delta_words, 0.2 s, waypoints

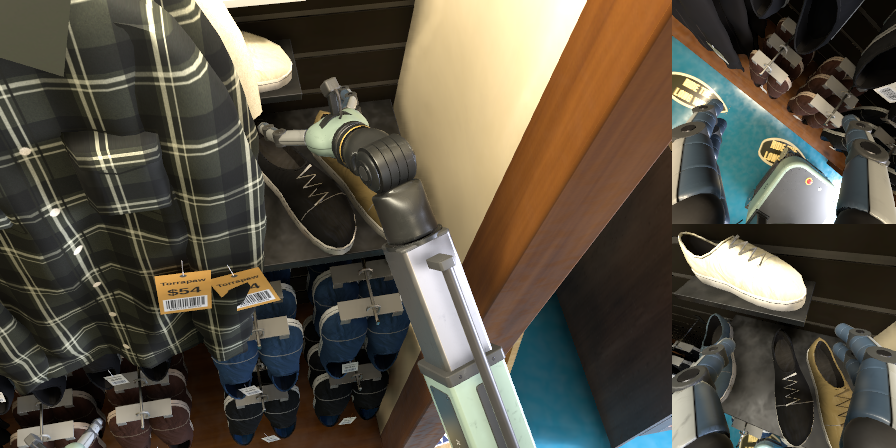R 12 930 704, -42 56 72, 86 0 50, 111, tips 0 -64 146, 12 64 147, -12 64 146. L -412 1504 320, -24 89 39, 67 -14 73, 126, tips 0 75 145, 12 -74 147, -12 -74 147. Camera 2346, 6 87 48, 100 -6 0

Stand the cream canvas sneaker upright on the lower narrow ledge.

R right 14 up 2 near 40 tipnear 4 cw 3 tipright 3 open 1i500500500m500500500 L right 0
